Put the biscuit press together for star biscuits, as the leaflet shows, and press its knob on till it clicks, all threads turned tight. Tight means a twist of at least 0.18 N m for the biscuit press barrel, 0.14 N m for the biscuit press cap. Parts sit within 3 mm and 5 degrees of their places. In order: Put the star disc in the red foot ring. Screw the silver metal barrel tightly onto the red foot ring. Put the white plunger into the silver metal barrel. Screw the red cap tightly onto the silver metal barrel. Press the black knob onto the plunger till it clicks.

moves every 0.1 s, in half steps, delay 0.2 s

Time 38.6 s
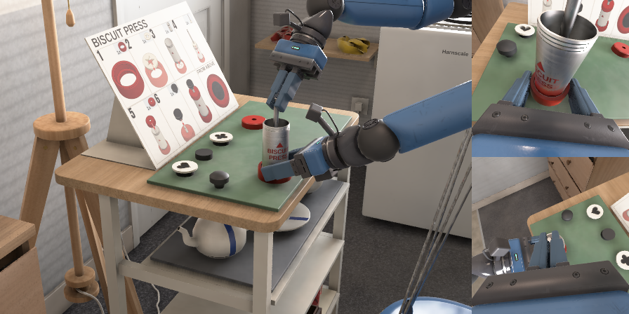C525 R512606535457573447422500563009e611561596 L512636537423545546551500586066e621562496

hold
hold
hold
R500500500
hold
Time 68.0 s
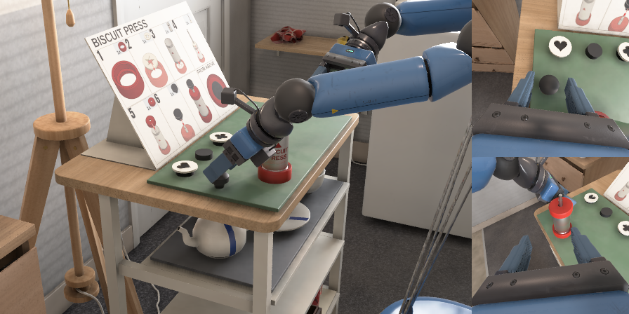C525 R536605547442556441429500570071e645562609 L484634525442573535552500586056e593563500

hold
hold
L500500500
hold
hold
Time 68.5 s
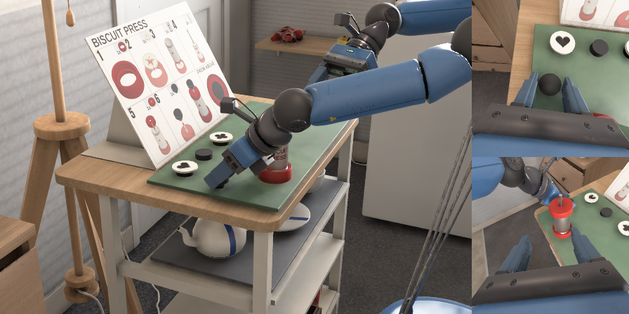C525 R536605547442556441429500570071e645562609 L484636525441573534551500586036e593563500

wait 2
L506470491
L512440482
L526418476
L541410473
L553408486
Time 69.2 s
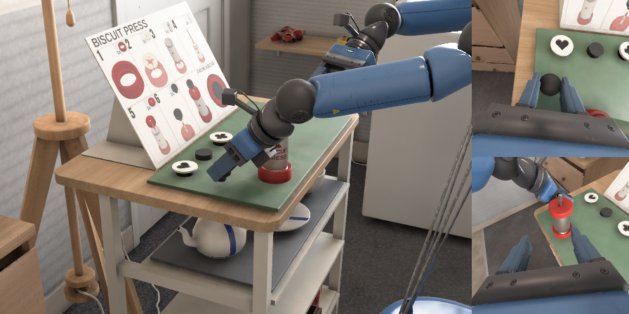C525 R536605547442556441429500570071e645562609 L486628522441573534551501586036e600563499

L560412506
L566418524
L572426536
L577434537
L580442534
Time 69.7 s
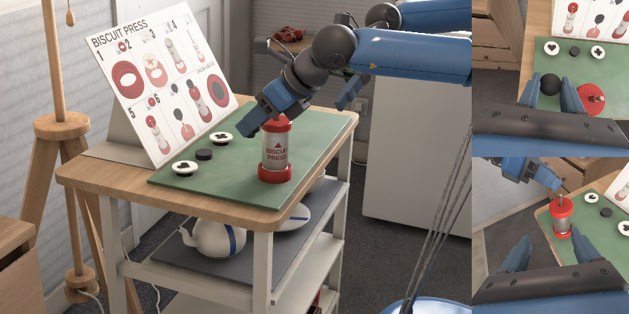C525 R536605547442556441429500570071e645562609 L503604523441573534551501586036e619562498

L575462528
L560480523
L534492514
hold
L500502502
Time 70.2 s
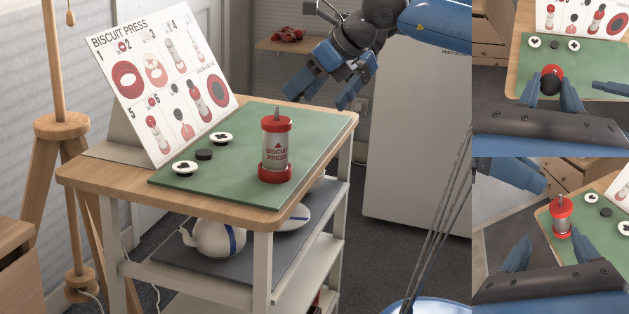C525 R536605547442556441429500570071e645562609 L522592531441573534551501586036e634558493

hold
hold
hold
L473502518
L447504532
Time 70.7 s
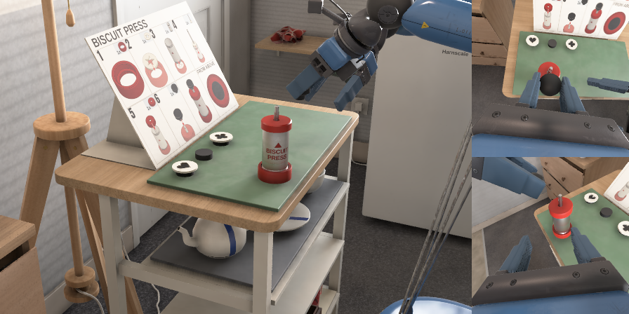C525 R536605547442556441429500570071e645562609 L522593531441573534551500586036e634558493

L449508531
L466514521
L483516510
L498516501
L504514499
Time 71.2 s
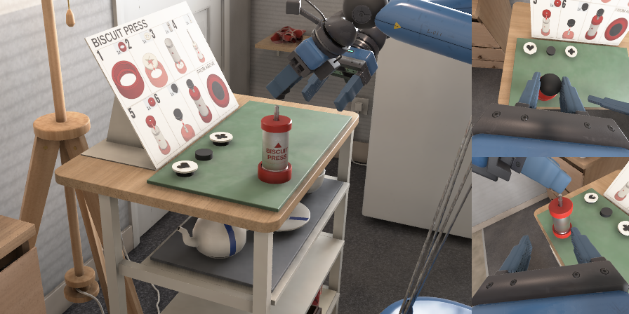C525 R535605547442556441429500570071e645562610 L512595537442573534551500586036e622562494

L504514499
L500514500
L498514501
L498516500
L500514500
